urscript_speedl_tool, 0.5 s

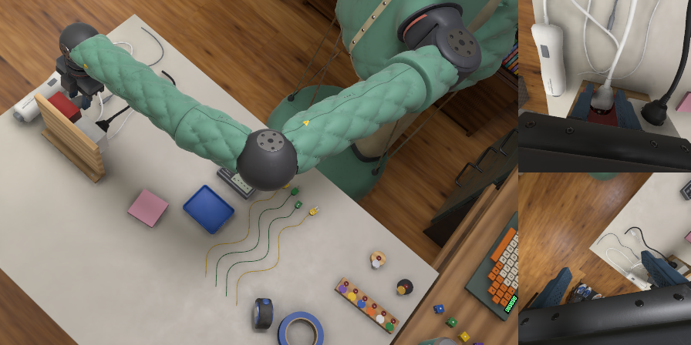R -16 939 955, 0 100 0, 24 0 -97, 110. L -243 1255 677, -12 99 -12, 76 2 -65, 34. Camera 1388, 15 92 37, 99 -16 0

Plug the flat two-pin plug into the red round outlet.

speedl(in_tool([0.001, -0.001, 0.000, 0.00, 0.00, 0.00]), a=5) # right
rq_move(0) # right
speedl(in_tool([-0.029, 0.002, 0.004, 0.00, 0.00, 0.00]), a=5) # left
rq_move(255) # left
